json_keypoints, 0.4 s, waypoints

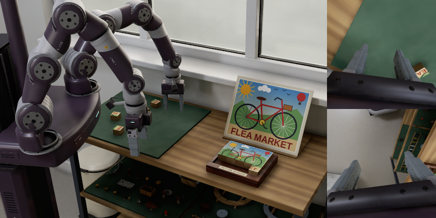R 342 -74 251, 0 0 -100, 0 100 0, 94. L 343 479 87, 0 -1 -100, -100 -9 0, 56. Base. Camera 739 -1333 1085, -21 85 -48, 98 21 -6
{"right": {"points": [342.3, -73.7, 371.1, 342.1, -130.9, 251.1, 342.1, -16.9, 251.0]}, "left": {"points": [343.2, 480.7, 206.9, 305.2, 475.8, 87.0, 380.9, 482.6, 86.8]}, "base": [0.0, 0.0, 0.000]}

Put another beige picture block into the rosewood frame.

{"right": {"points": [342.1, -73.5, 371.1, 342.0, -130.8, 251.2, 342.0, -16.8, 250.9]}, "left": {"points": [264.6, 572.5, 198.7, 236.0, 544.9, 79.2, 291.4, 597.8, 78.3]}}
